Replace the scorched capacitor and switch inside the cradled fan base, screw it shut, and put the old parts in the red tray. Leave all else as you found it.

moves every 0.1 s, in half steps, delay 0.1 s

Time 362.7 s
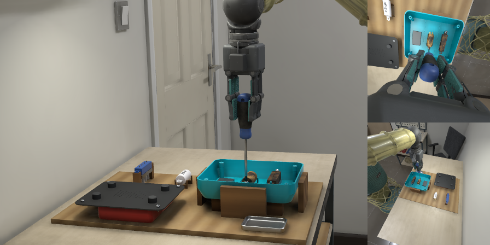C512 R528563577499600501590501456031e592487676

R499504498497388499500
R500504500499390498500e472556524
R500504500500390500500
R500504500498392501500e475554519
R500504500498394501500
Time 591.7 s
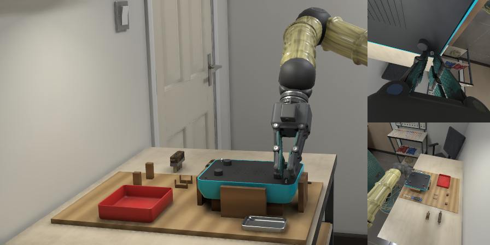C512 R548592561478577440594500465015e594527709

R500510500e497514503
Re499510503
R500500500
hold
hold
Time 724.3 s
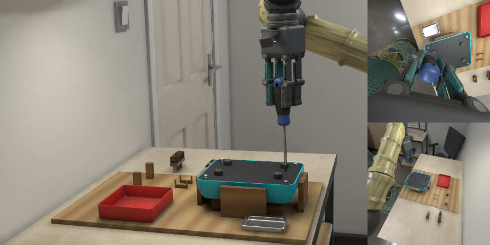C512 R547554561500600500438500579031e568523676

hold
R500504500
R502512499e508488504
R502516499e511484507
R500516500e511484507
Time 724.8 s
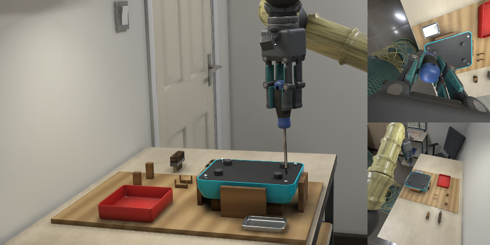C512 R547555561500600500439500579031e569522676

R498516501e508488506
R500514500
R501510497
R499508498
R500506500500528500500
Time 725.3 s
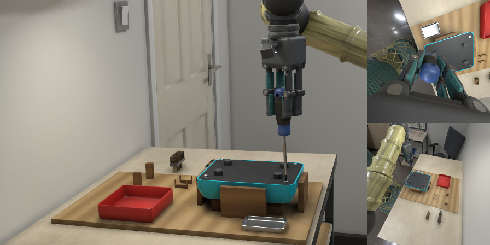C512 R547559561500600500439500579031e570520677

R501506502500572500500e516472503
R503506501500600500500
R502506499501608497500e527450500
R502506499501608497500e527450498
R502506499499608498500e528450495
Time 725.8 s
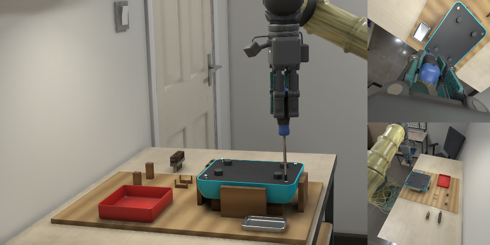C512 R547559561500600500509500600031e575511678

R503506501500608500500e530448495
R502506499500608500500
R502506499500610500500e534444487
R501506497502610499500
R501506497500612500500e538442480
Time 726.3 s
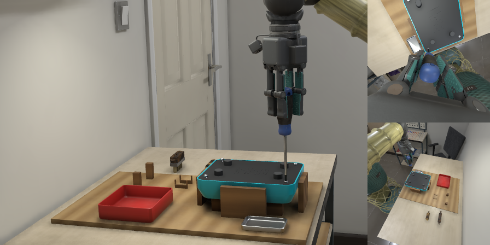C512 R548559561500600500584500554031e584496676

R501506497500614500500
R501506497500614500500e541438472
R501504497502616499500
R501504497502618499500e547434462
R501504497500620500500
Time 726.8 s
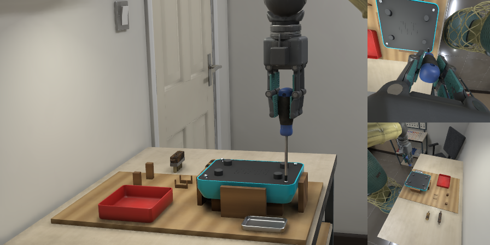C512 R548559561500600500582500443031e595479669

R499504498499618498500e553434449
R499504498501610497500e542448455
R499504498502602499500e533460460
R499504498502592499500
R500504500500574500500
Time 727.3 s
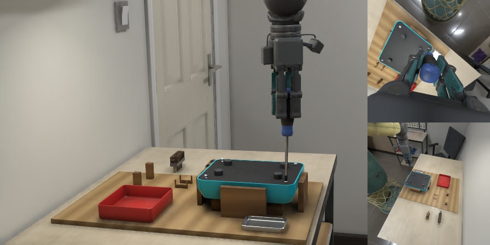C512 R548559560500600500497500400031e607464658

R500500500500486500500e492508509
hold
hold
hold
R503500495
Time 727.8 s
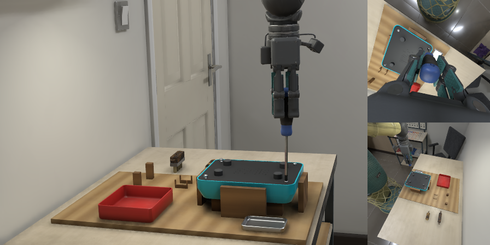C512 R548559561500600499495499400031e608463657

hold
R500502500500508500500
R500502500498516501500
R501502497500520500500
R499502498500520500500
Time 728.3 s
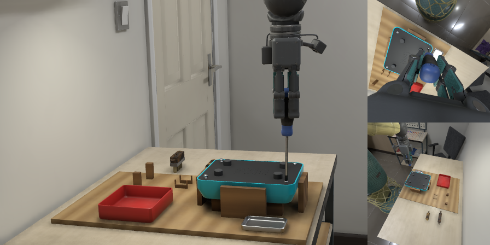C512 R548559560500600500487500401031e609462656

R500502500500522500500e508492493
R500502500498522501500
R500502500500522500500
R500502500499524498500
R500500500500492500500
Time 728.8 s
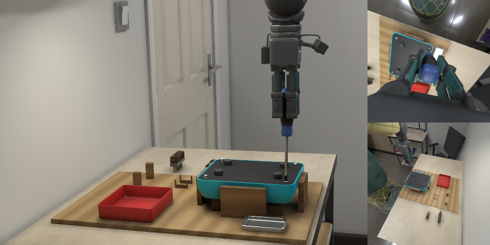C512 R548559560499600499471499404031e612459653

hold
hold
hold
hold
R499498498
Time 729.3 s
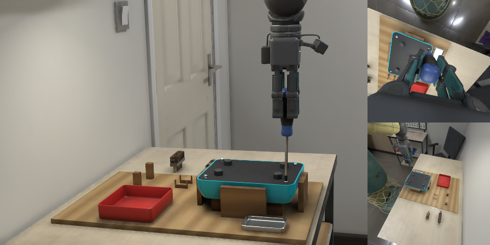C512 R548559560499600499475499403031e612459653

R500496500
R500488500
R500482500e504500505
R501486497e501500504
Re499500503
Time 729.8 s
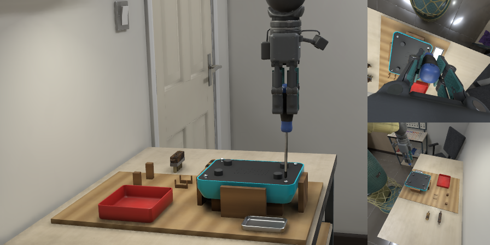C512 R548557560499600499475499403031e612459654

R500500500
hold
R500498500
R500490500
R498486501500492500500
R485488505500452500500
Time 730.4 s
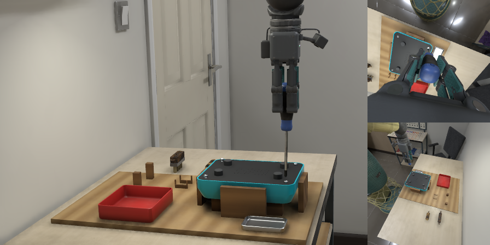C512 R548556560499600499475499403031e613459654

R468494510500408500500e441560551
R457500516502392499500e426576557
R456500518500390500500e432576551
R457496516500390500500e440572542
R459496515500394500500e446570534
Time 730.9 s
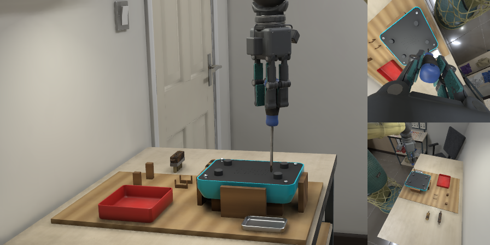C512 R540554564500600499550499413031e599474666

R457500516500396500500e450566527
R457500516501398502500e455562523
R458498513501400502500e457560518
R460496513501400502500e461558515
R458498513500400500500e464556512
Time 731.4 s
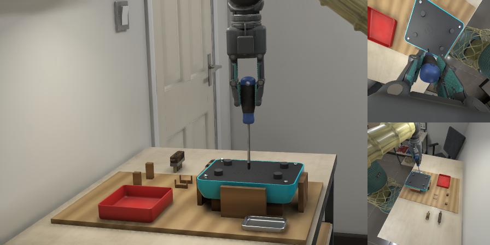C512 R528553568500600500600500493031e586492673

R458498513500402500500e467552509
R458498513501402502500e468550506
R460498513501404502500e470548503
R462498512500404500500e473544500
R459498511500402500500e474542498
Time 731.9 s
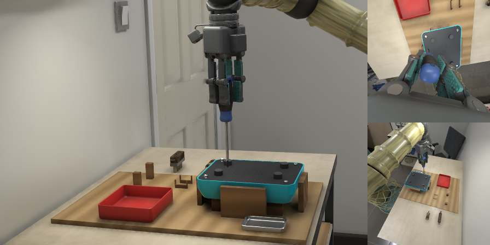C512 R517552572500600501566500575031e576506675

R459498511501402502500e476542497
R462498512501404502500e478538497
R470498510500402500500e480536496
R477498505500400500500e482532495
R486500502501426502500e487526498
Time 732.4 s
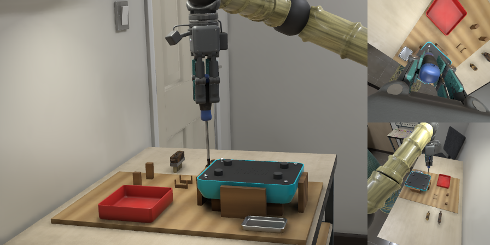C512 R507552576500600500480500598031e570517674

R496500499500466500500
R502500499500492500500
hold
R499498498
hold
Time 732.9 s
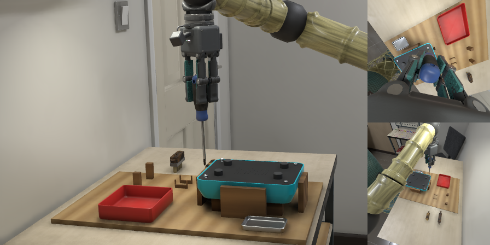C512 R505552576500600500449499586031e568520674

hold
hold
R503510501
R504520501
R502522499
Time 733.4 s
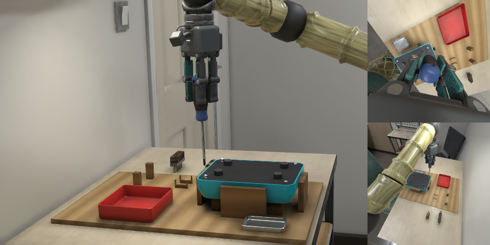C512 R505553576500600501449499586031e568521674

R502520499
R502516499
R500512500
R500508500
R500508500500506500500
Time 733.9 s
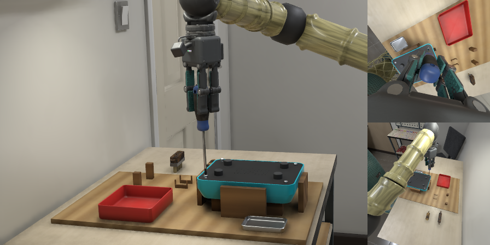C512 R505558576500600500449500586031e568522675

R500508500500544500500e503496501
R500508500499584498500e506484500
R502508499499602498500e510474499
R501508497502604499500e511470496
R501506497502606499500e513470494
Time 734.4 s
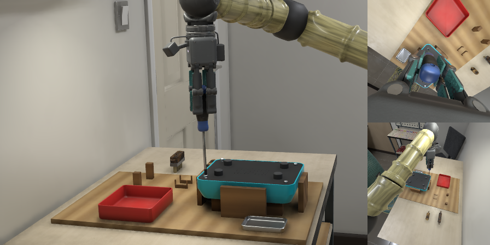C512 R505558576500600500497500600031e570519676

R499508498499606498500
R499506498500604500500e515466495
R499506498500606500500
R499506496500606500500e514464491
R497506497500610500500
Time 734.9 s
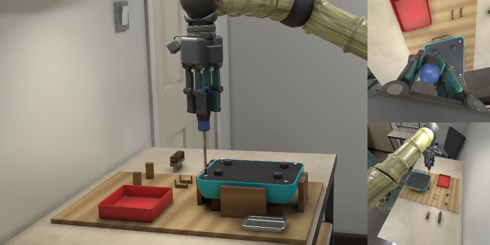C512 R506558576500600500581500558031e574509674

R497506499500610500500e517462488
R497506499501610502500
R499506498501610502500e520458483
R497506499503610501500
R497506499503610501500e520456477
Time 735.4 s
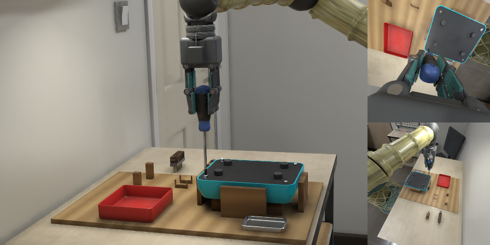C512 R506558575500600499592499461031e578498670

R497506499503612501500
R497506499503610501500e522454472
R497506499503612501500
R496506501502614499500e526450462
R496506501502616499500
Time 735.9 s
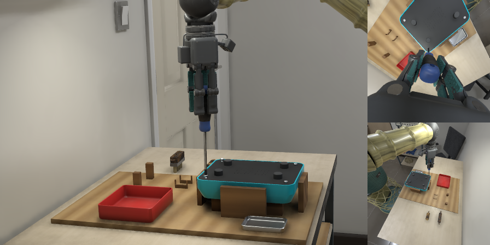C512 R505558575500600500514500401031e585486663

R498506501503616501500e530448455
R498506501503616501500
R498506501503616501500e530448444
R498506501503616501500
R498506501503616501500e534450435
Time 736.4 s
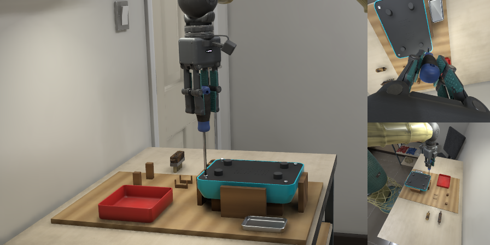C512 R505558575501600499419500441031e592472651

R498506501503616501500
R499506503503614501500e533456426
R499506503503578503500
R499506503503532503500
hold
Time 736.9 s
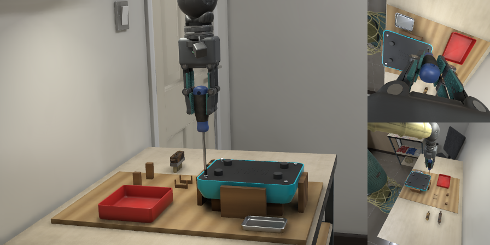C512 R505558575501600499406501534031e600462636

hold
R498494501
R498484501503492503500
R499482498503450501500e493512530
R502490499502406499500e474534563
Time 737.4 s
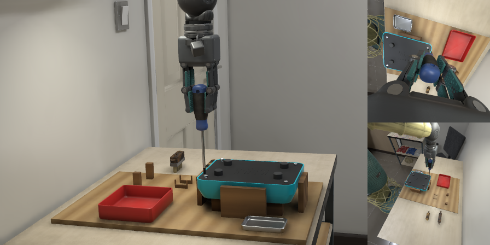C512 R504557575500600500406500534031e601461635

R501498502500386500500e467544574
R500500500499384498500
R501498497500382500500e465550562
R501498497500382500500
R501498502500386500500e468552552
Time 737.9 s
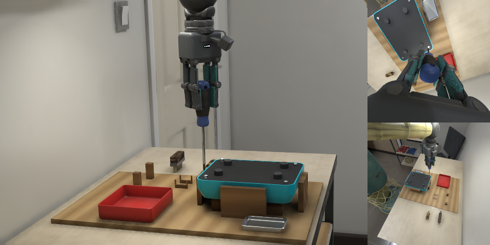C512 R505555575499600501422500438031e593472652

R500498500500386500500
R502498499500388500500e469552540
R501498497502388499500
R500498500502388499500e470552531
R502498499500388500500
